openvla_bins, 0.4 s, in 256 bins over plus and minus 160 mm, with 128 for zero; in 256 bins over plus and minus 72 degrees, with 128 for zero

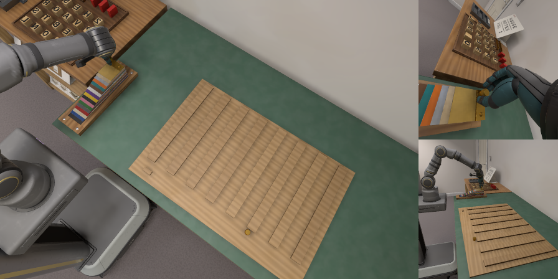R -341 -274 890, -2 35 94, -39 -86 31, 22, tips 13 22 105, 18 57 105, 4 57 105. Base. Camera 1702, 4 -34 -94

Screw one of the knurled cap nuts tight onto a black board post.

129 128 128 131 100 53 70 128 128 128 128 128 128 128 128 128 128 128 128
